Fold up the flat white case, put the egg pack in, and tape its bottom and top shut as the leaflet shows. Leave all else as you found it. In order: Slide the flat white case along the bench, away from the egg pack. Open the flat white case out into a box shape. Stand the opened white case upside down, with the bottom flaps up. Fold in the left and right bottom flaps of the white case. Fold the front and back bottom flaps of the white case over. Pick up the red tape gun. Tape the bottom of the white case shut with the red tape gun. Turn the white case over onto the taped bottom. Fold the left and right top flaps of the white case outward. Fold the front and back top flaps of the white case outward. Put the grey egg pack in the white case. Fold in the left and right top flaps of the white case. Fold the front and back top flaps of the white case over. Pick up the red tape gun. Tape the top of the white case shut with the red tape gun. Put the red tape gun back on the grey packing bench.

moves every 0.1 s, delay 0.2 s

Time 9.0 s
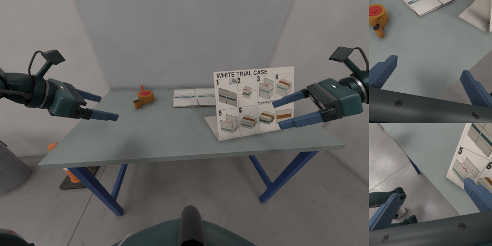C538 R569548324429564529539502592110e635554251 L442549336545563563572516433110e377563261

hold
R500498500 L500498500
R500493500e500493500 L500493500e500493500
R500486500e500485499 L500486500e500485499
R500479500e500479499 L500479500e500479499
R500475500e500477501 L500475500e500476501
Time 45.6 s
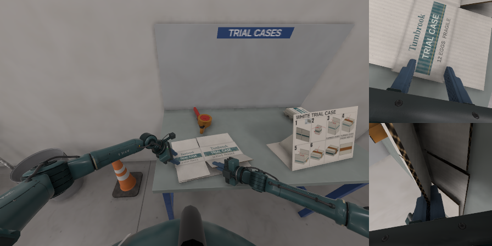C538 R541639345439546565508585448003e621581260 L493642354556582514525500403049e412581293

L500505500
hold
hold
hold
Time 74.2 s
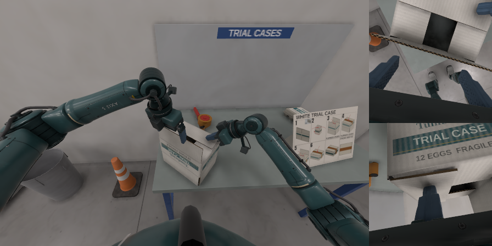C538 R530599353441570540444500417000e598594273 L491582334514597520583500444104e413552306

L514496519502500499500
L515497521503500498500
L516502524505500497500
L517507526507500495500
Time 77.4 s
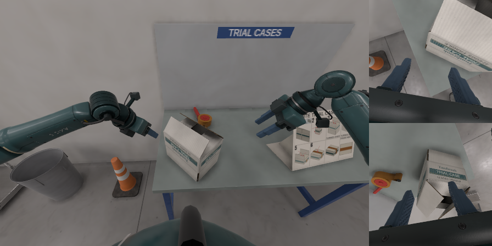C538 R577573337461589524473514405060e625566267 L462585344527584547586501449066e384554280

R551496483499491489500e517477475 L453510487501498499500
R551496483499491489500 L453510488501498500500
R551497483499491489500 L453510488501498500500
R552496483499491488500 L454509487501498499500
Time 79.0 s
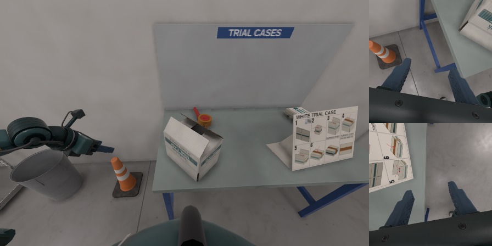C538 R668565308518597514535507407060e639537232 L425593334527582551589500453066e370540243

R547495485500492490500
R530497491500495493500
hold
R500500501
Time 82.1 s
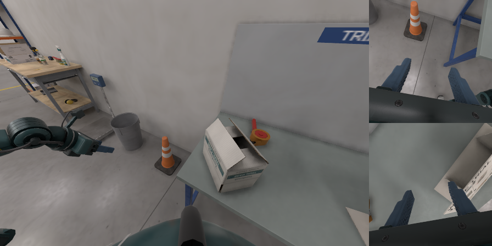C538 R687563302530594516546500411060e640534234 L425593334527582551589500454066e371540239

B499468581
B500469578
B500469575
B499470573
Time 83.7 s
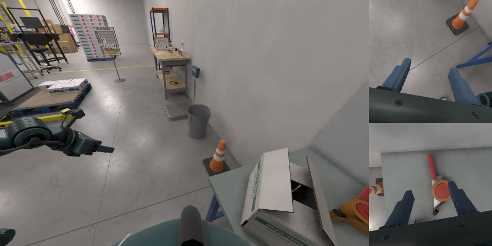C538 R687563302530594516546500411060e639534230 L425593334527582551589500454066e369540243

hold
hold
hold
R500521500
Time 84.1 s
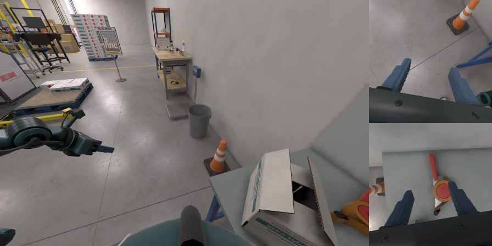C538 R687563302530594516546500411060e639534230 L425593334527582551589500454066e370540243

R500541499
R500550497
R500550497500500499500
R500550497
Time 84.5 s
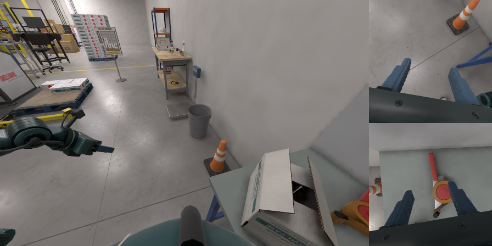C538 R687575302530594516546500411060e638530226 L425593334527582551589500454066e370540243

R499549498
R499549498
R499550498
R500550498500501500500
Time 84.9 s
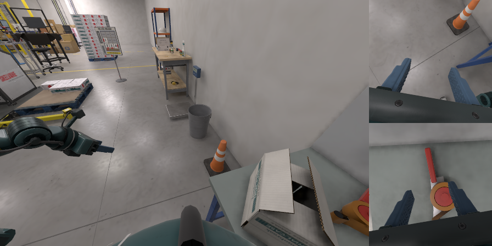C538 R687597301530594516546500411060e638531227 L425593334527582551589500454066e370540243

R500545498
R500528499
hold
R500500500
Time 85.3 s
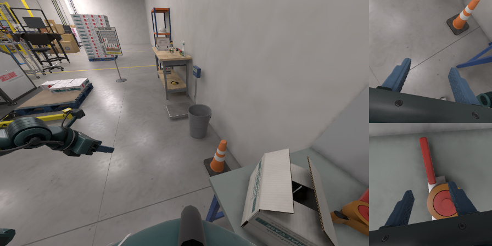C538 R687617300530594515545500411060e639537230 L425593334527582551589500454066e369540243

hold
hold
hold
R500499499
hold
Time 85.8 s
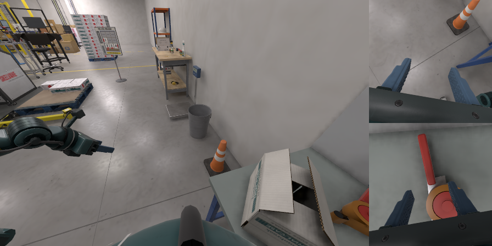C538 R687618300530594515545500411060e639537230 L425593334527582551589500454066e370540243

hold
hold
R506517503
R511534506
R512543508
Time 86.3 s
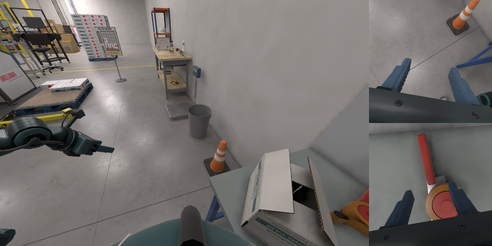C538 R687618300530594515545500411060e639539231 L425593334527582551589500454066e370540243

R512541508500501499500
R511537507
R510534506
R508528504500500500500
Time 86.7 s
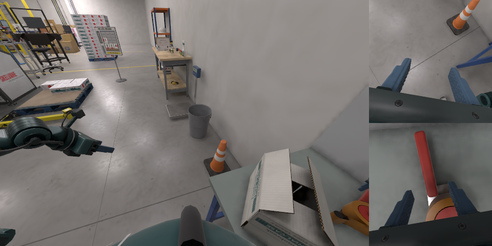C538 R692636304531594515544500410060e637553240 L425593334527582551589500454066e369540243

R506521503
R504511502
hold
hold
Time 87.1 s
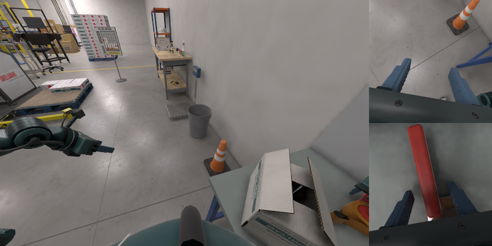C538 R696647306530594515544500410060e634562247 L425593334527582551589500454066e369540243

hold
R500500500500500500460
R500500500500500500460
R500500500500500500460
R500500500500500500460
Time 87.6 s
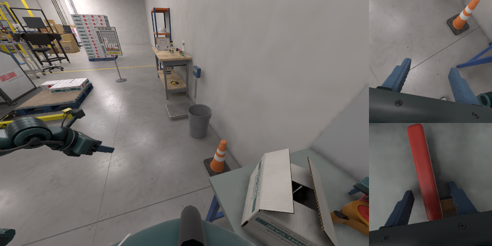C538 R696647306531594515544500410055e634562247 L425593334527582551589500454066e370540243

R500500500500500500460
hold
hold
hold
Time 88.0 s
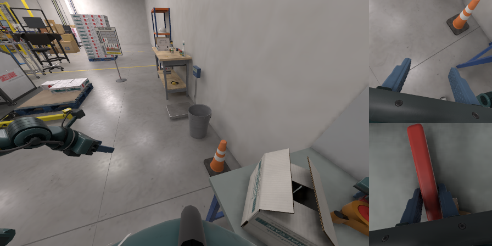C538 R696647306531594515544500410022e634562247 L425593334527582551589500454066e370540243

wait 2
R499492500499503500500
R497485499499506500500
R494484498500511500500
R490487497500515500500
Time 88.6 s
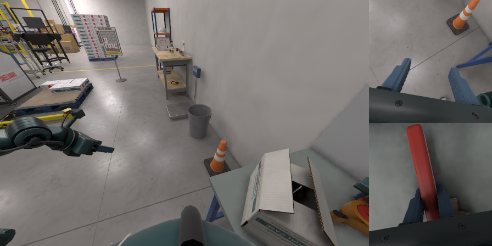C538 R695645306532594515542500409022e635560245 L425593334527582551589500454066e369540243

R488490497499518500500
R488492497499518501500
R488495497500518501500
R487497497500518501500
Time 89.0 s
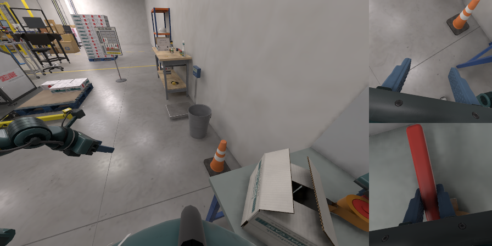C538 R692641305534594508523500403022e636557243 L425593334527582551589500454066e369540243

R487498497500518501500
R487498498499518501500
R487499498499518501500
R487499498500518501500
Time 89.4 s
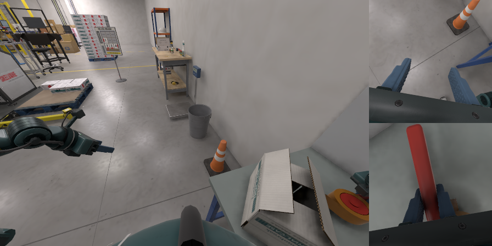C538 R686640303535594498493501400022e636557244 L425593334527582551589500454066e369540243

R487499497500517500500
R487499497500517501500
R486501497500518502500
R487503497500518501500e498502507
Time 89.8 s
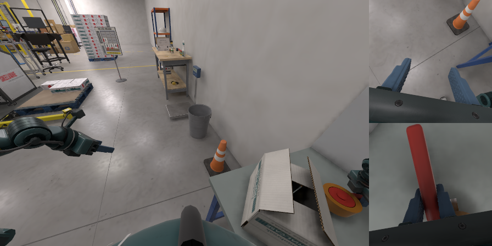C538 R681640302534593488467500406022e635558246 L425593334527582551589500454066e369540243

R486505498500518501500
R486505498500517501500
R487506497500517501500
R489506498501515501500
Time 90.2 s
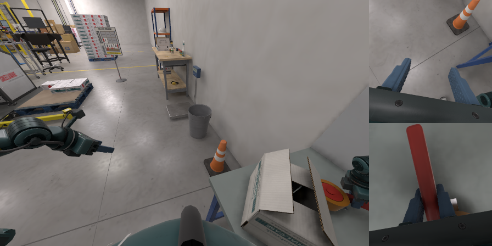C538 R676642301528594480442500418022e634560249 L425593334527582551589500454066e369540243

R492508499501509502500
R496509499501504501500
R498507500
R500502500
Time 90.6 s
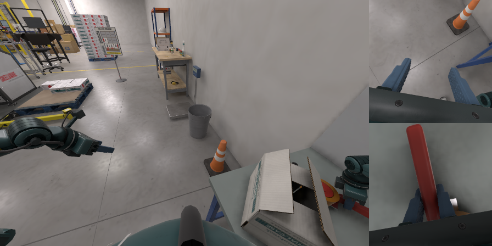C538 R672646300524594475429500430022e633563250 L425593334527582551589500454066e369540243

hold
hold
hold
R500501499499500499524
hold
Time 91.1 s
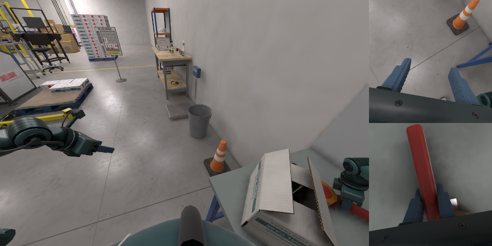C538 R672647300524594476428501430022e633563250 L425593334527582551589500454066e369540243

hold
hold
hold
hold
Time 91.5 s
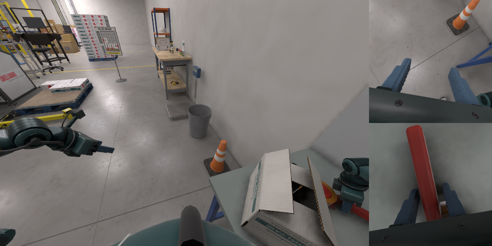C538 R672647300524594476428501430046e633563250 L425593334527582551589500454066e370540243

R500501500500500501500
R499501501504500505500
R498501503510500509500
R497501503513500512500
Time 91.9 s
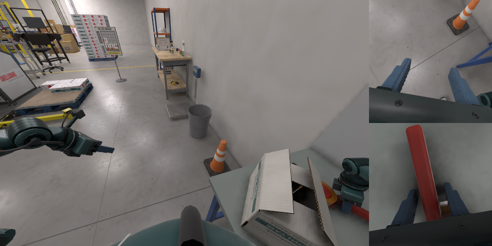C538 R671648300521595478428500430046e633563250 L425593334527582551589500454066e370540243

R496501503513500513500
R497500504513500513500
R497500504513500513500
R497500503513500512500
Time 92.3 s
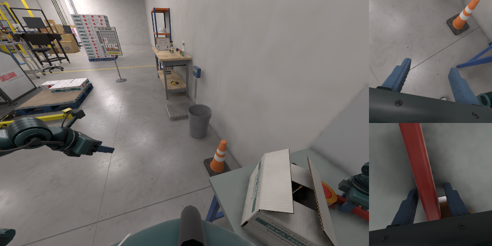C538 R670648302503600496428500430046e635561245 L425593334527582551589500454066e370540243

R497500503512500511500
R498499503511500510500
R498499503509500508500
R499500501505500505500
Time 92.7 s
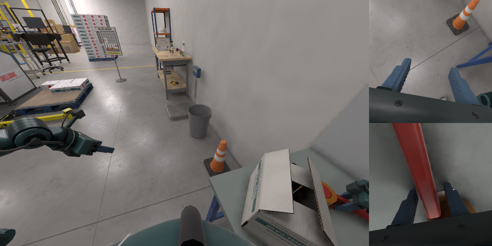C538 R669648303486598514428500430046e635561242 L425593334527582551589500454066e370540243

hold
hold
R500500500
hold
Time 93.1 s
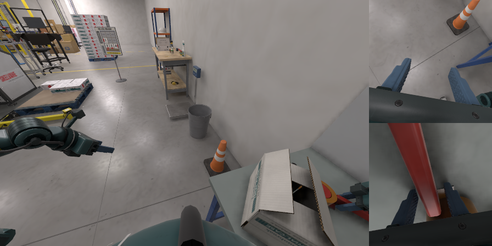C538 R669647304482597519428500430046e635561241 L425593334527582551589500454066e370540243

R500500500500501500460
R500500500500500500460
R500500500500500500460
R500500500500500500467
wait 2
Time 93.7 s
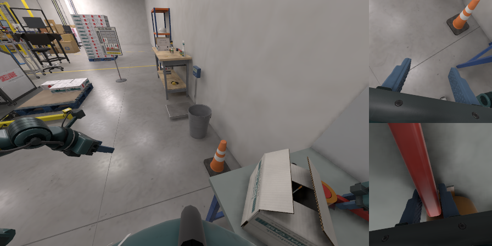C538 R669647304482597519428500431022e635561241 L425593334527582551589500454066e370540243

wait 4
R499500499
hold
hold
hold
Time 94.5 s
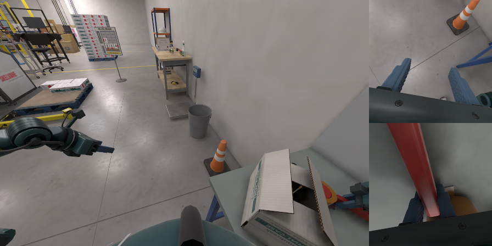C538 R669647303482597519428500431022e635561241 L425593334527582551589500454066e370540243

R500477500 L512499498501507503540
R500454501 L523498496502514506540
R501440502 L527498495502516507539
R499441501 L527499495502516507500
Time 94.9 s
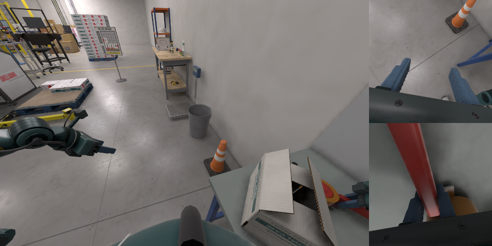C538 R669638303483597518428500430022e637554238 L430593333528582549583505445076e370541246

R500440501 L528498495502516507500
R499442501 L528498494502516507500
R499443502 L527498495502516507500
R499445502 L526499495502516506500
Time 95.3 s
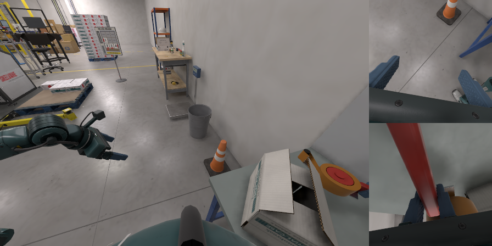C538 R668614303483597518428500430022e639539233 L442592331530584545567515427106e371546254

R498449502501502502500e500490493 L527499495502516507500
R495457504501504503500e500497496 L527498495503516507500
R489471509501508506500e501502502 L527498495502516507500
R483485514500512508500 L526499494502516507500
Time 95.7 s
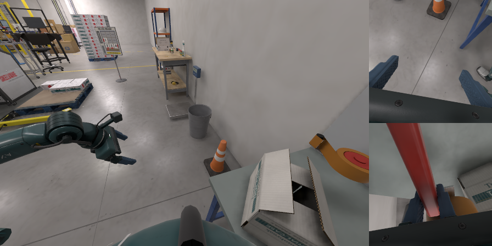C538 R667592304482597519426500432022e639534230 L453592329531586541545524414106e375551263

R479492519500514510500 L527499495502516507500
R477492520500515511500 L527498495502516507500
R476491521500515511500 L526498495502516507500
R475489522500515510500 L526499494502516506500
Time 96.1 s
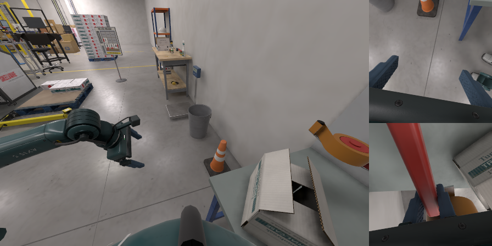C538 R659588311474594522415488449022e639537232 L465591326531588536520530407106e381555275

R473488523499514511500 L526499495502516506500
R472487525498514512500 L526499495502516507500e522500527
R472487525497513512500 L526498495502516507500
R471486525497513512500 L526498495502516507500
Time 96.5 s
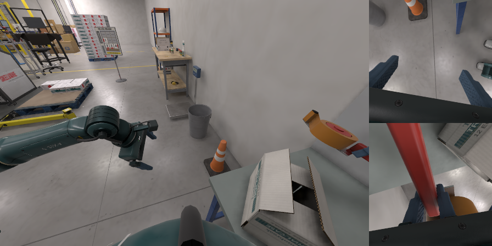C538 R648583321465590526408474469022e639544238 L476590324530590531494534406106e389556286

R469485526497513512500 L526498495502516507500
R467485526496512512500 L526498494502516507500
R467486526495511513500 L525499495502515507500
R467487525494511513500 L526499495503516506500
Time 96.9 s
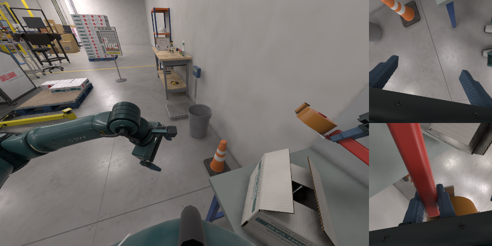C538 R636578331457586528410459487022e637550245 L486590322527592527471535411106e398556294

R466487524493510512500 L526498495503516506500
R465487523493509512500 L526498494502516507500
R463488524492509512500 L526498495502516507500
R463489522491508512500 L525498496502515507500
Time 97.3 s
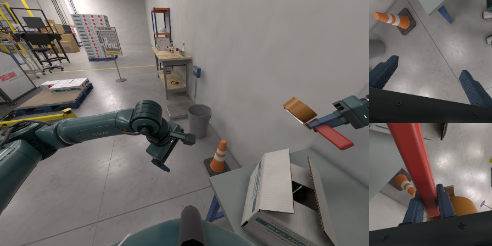C538 R619572343445579525420441510022e632555261 L499589320523594524444533424106e413554305

R461489522491507513500 L525498495502516507500
R461490521490507512500 L526498495502516507500
R461492519489506512500 L525499495502516507500
R460493517488506512500 L525498495503516506500
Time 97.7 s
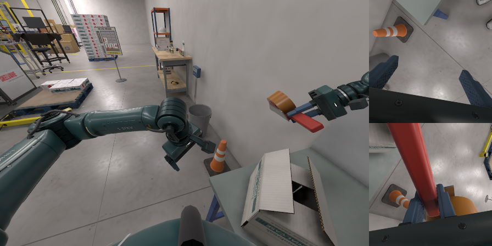C538 R603568352434572520434431529022e625557273 L510588318518596522425528440106e427551311

R460494516488505511500 L525498495503516506500
R460494515488505510500 L526498495502516507500
R461494514488504510500 L526498496502516507500
R460495512487504510500e482501518 L526498496502516507500
